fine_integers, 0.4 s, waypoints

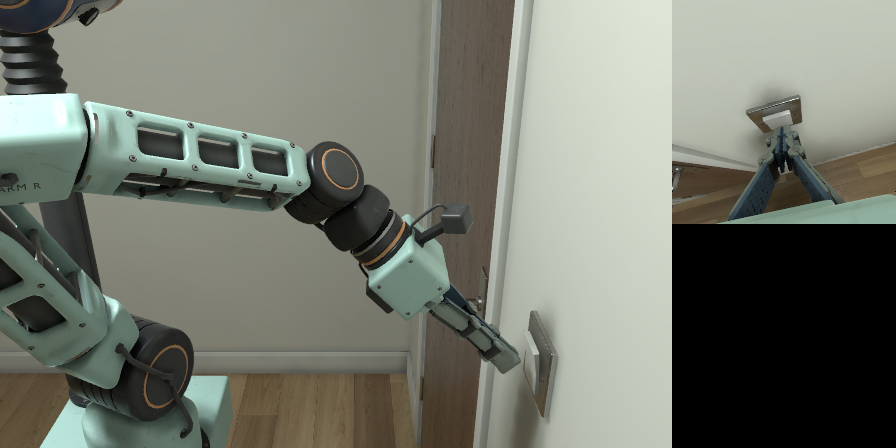R 450 -2 1158, 70 -3 -72, -4 -100 1, 0. Camera 291 -582 1584, -3 91 -42, 100 3 -2
45010,-236,115769,28866,-479,11748,0

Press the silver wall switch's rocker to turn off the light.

46834,-312,115864,28839,-474,11793,500
